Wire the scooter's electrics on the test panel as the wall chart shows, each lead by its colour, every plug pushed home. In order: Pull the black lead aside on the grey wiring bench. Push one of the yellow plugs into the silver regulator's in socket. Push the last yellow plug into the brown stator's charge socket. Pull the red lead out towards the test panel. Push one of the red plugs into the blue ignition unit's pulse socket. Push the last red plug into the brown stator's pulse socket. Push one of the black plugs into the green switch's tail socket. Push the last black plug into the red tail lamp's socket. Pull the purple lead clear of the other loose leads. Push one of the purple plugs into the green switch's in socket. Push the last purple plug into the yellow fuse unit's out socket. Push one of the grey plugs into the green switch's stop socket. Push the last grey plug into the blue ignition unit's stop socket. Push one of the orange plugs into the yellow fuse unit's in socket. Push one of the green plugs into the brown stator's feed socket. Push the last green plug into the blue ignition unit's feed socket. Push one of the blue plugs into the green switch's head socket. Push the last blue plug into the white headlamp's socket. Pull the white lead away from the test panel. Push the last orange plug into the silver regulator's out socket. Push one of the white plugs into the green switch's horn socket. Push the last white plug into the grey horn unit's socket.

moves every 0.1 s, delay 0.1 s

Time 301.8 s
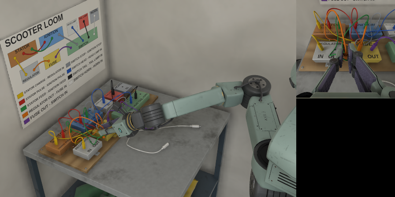C533 R461701502428557540548500588010e590662502

R530504499
R521502499
R513501499
R506500500
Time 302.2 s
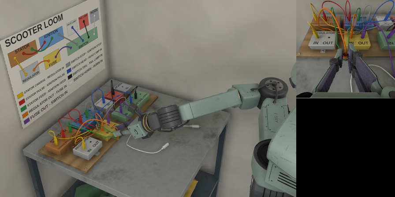C533 R472703501428557540548500588010e603663500

R501499500
R494493502
R487486505
R482476504500500499500e483480500
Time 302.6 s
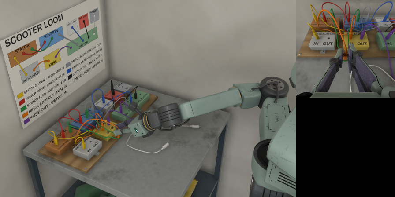C533 R471701502428557539548500588010e604662500

R478469502e478477499
R469474498e468482501
R461487495e459491503
R457502492e455500504
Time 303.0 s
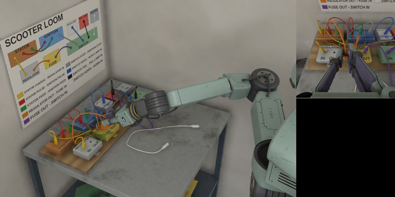C533 R460690502429558539548500588010e594654500

R462511490
R478509493
R493503498
hold
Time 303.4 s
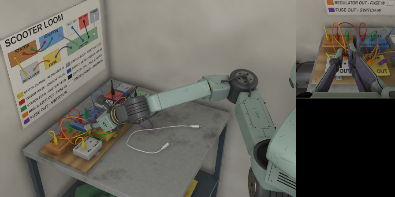C533 R447693499429558540548500588010e577655501

hold
R500501500
hold
R500505500
R500512500
